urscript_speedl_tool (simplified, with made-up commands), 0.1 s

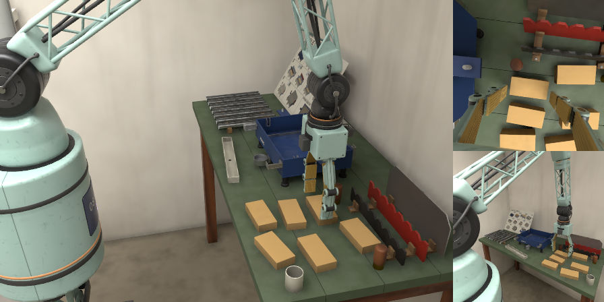R 235 745 1040, 0 100 0, 18 0 -98, 120. Base. Camera 795, -1 49 87, 100 3 0

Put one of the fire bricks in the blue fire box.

speedl(in_tool([0.006, -0.001, 0.049, 0.00, 0.00, 0.00]), a=5)
rq_move(81)
set_base([0.000, 0.000, 0.00])
